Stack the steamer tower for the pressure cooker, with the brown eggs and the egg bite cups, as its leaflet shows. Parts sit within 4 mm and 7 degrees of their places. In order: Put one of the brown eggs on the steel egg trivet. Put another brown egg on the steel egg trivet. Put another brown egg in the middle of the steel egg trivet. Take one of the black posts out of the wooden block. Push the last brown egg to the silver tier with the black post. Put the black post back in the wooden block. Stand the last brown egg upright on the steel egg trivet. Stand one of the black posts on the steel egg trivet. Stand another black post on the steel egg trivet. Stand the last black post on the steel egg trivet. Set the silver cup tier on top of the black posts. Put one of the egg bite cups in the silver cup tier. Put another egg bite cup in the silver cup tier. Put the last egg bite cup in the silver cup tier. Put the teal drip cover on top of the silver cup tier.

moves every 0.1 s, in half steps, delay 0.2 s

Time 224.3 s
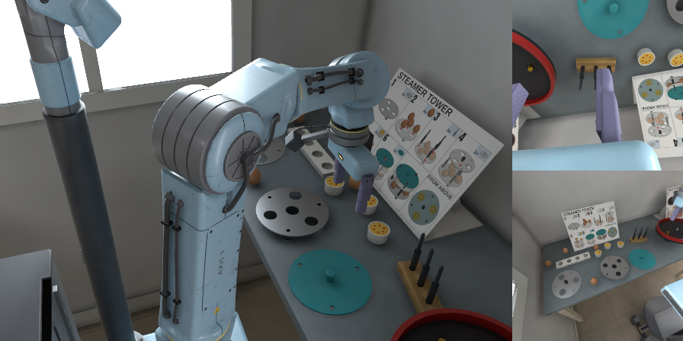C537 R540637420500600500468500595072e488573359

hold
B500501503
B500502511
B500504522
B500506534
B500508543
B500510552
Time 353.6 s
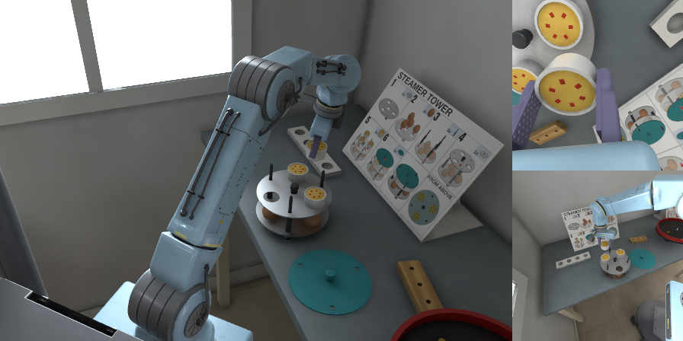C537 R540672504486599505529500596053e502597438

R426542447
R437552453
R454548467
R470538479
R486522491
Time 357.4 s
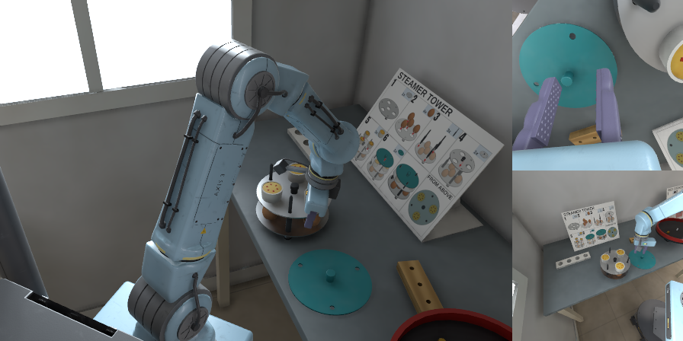C537 R536688448485599503514500599036e497581410

R529572445500494500500
R522560458
R516544473500496500500
R507522487
hold
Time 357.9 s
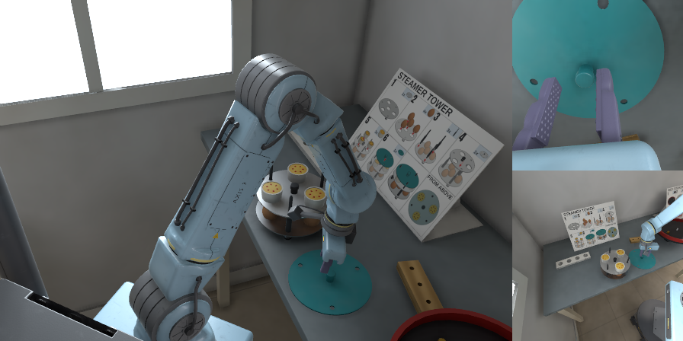C537 R543705435485599502509499600036e510587411

R500500500
hold
R502502500
R504514499
R509528496
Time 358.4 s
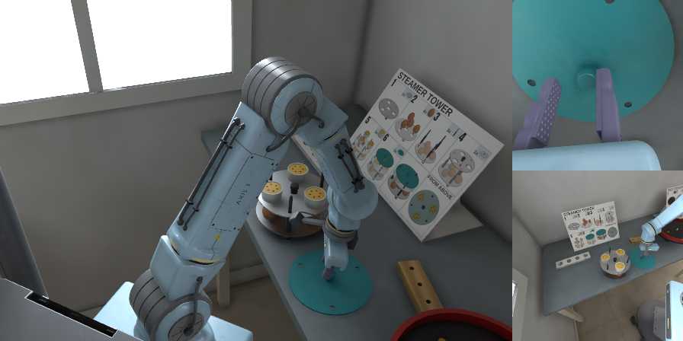C537 R543706435485599502509499600036e511588412

R511532496
R509528496
R507520495
R505514497
R502506498
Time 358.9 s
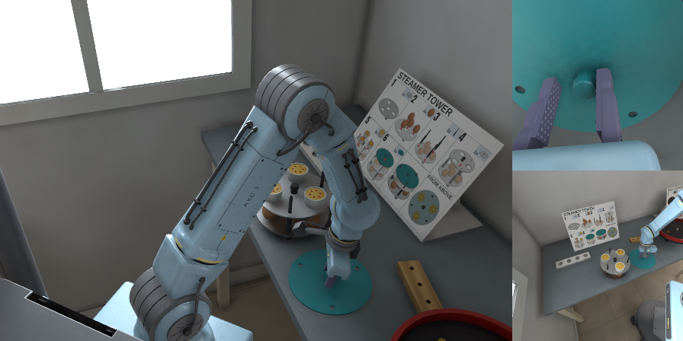C537 R545713434485599502509500600036e516592413

hold
R500500498498500500464
hold
hold
hold
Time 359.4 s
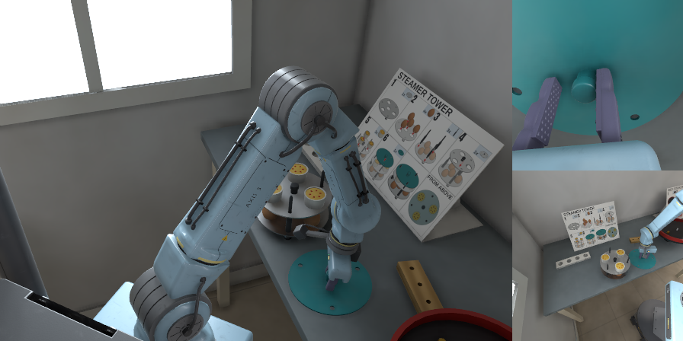C537 R546714433485599501509500600029e517593414

hold
hold
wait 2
R500488502
R500470502
R500444502500502500500
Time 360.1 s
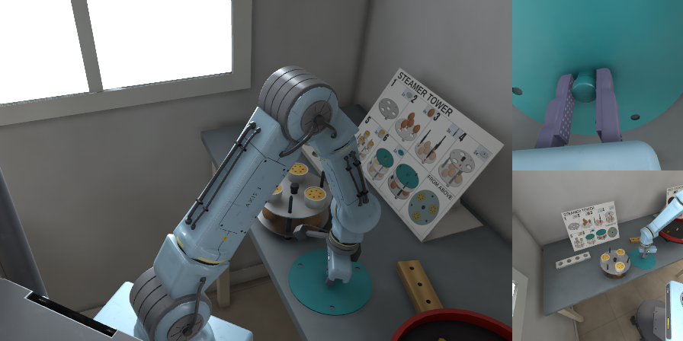C537 R546714433485599501509500600021e517592414

R499424506500504500500
R495410515500504500500
R492404525500504500500
R487406538500504500500
R482416551500506500500
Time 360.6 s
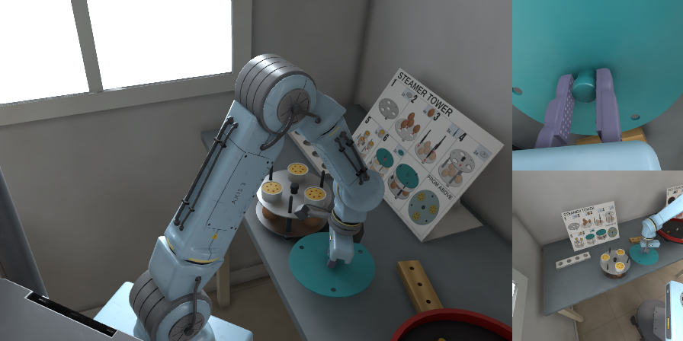C537 R545695436485599502512500599021e503583408

R479428567500506500500
R474442578502506500500
R473458586502506500500
R469470591500504500500
R468484595500504500500
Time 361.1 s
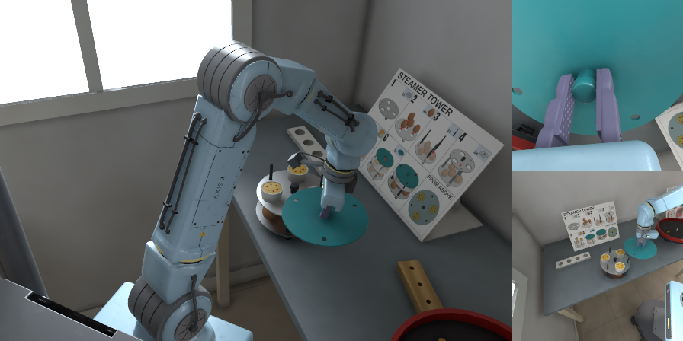C537 R540676451485599503517500599021e494580408

R468496595500506500500
R469508591
R473518586502504500500
R479524565
R486522542500502500500
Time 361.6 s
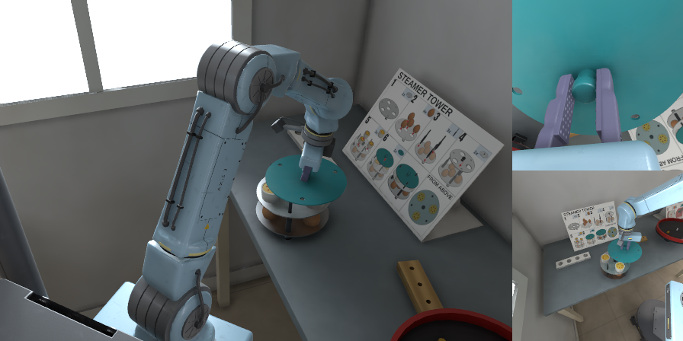C537 R531674479485599503521500598021e494585422

R494512519
hold
R500500500
hold
R500502500
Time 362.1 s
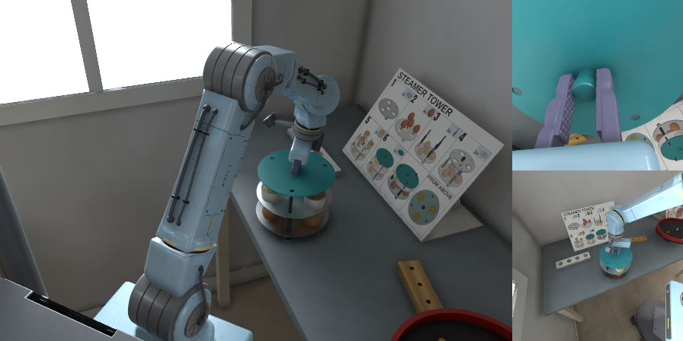C537 R528677487486599503523500597021e494587427

R500508498
R500516498500500502500
R500520500
R500518500
R500510500
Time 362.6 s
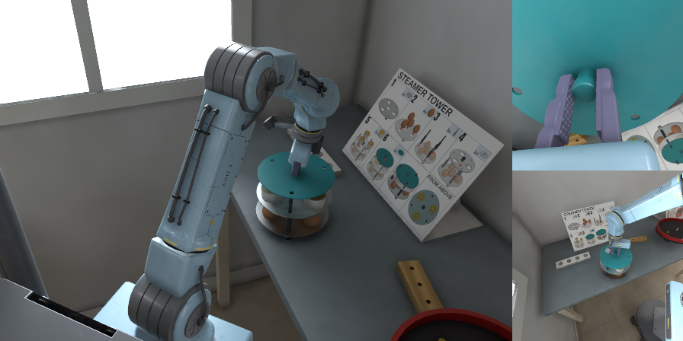C537 R528680487485599503523500597021e496589428

R500502500
hold
hold
R500508500
R500516500
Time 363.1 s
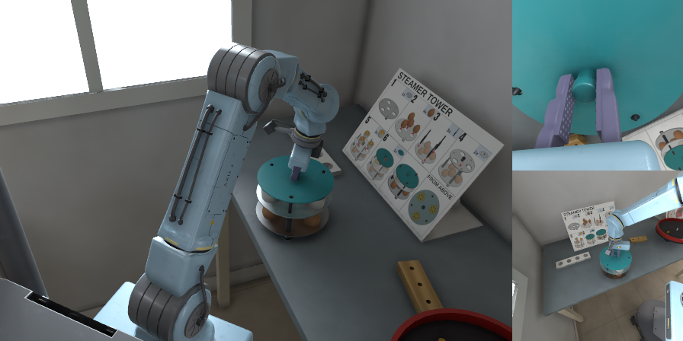C537 R528682487485599503523500597021e496589428

R500516500
R500512498
R500506500
R500502500
hold
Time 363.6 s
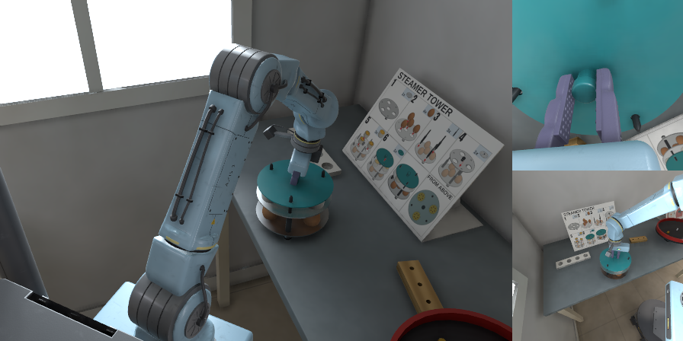C537 R528686487485599503523500597021e497590430

hold
R500502500500500500511
hold
hold
hold
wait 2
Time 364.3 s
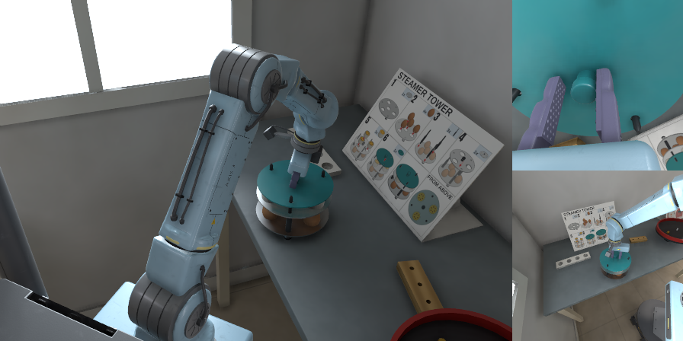C537 R528686487485599503523500597032e497590430

R502488502
R499472504
R491448504
R478434505500500500540
R448440511
R418454519
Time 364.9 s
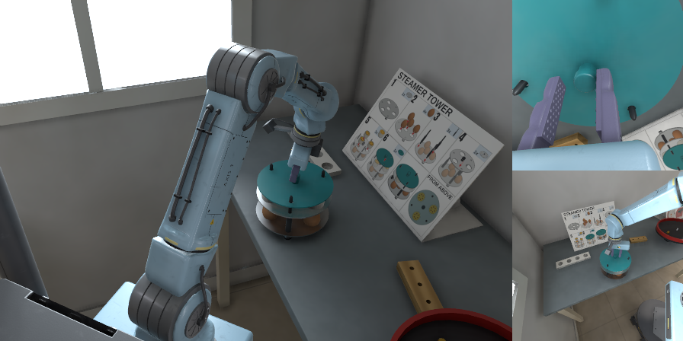C537 R527680488485599503523500597032e495588428

R407470520
R412480517
R431488513
R457494509
R480498506
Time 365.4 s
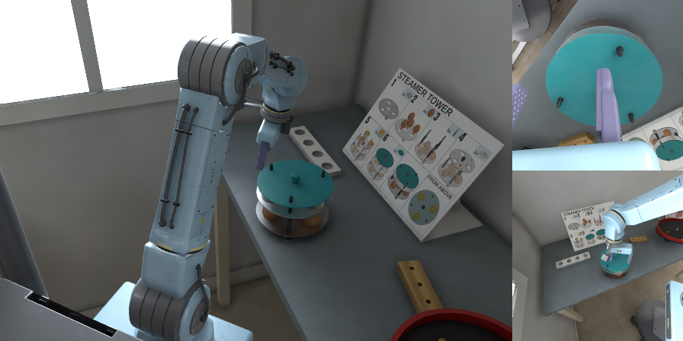C537 R505668492485599503523500597072e483583423

hold
R500500500
hold
hold
hold
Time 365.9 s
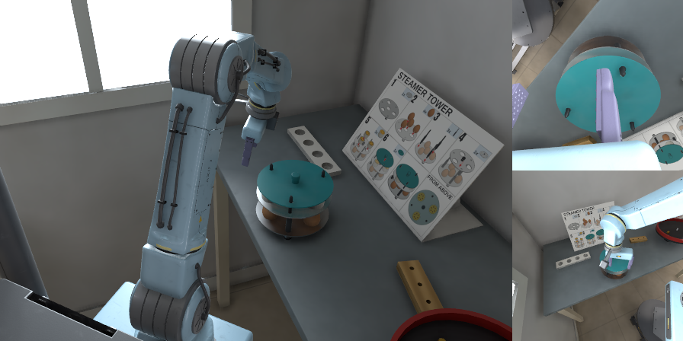C537 R501667493485599503523500597072e482582423

hold
hold
hold
hold
hold
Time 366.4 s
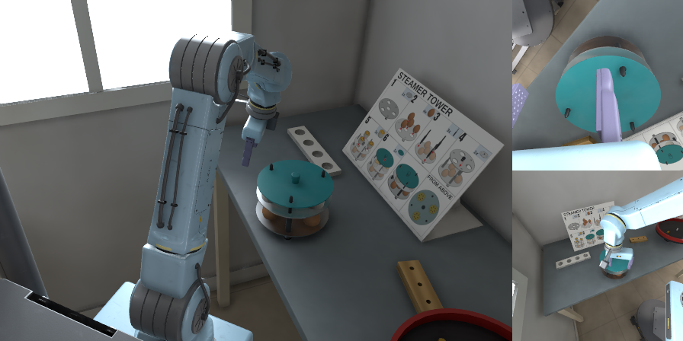C537 R501667493485599503523500597072e482582423

done
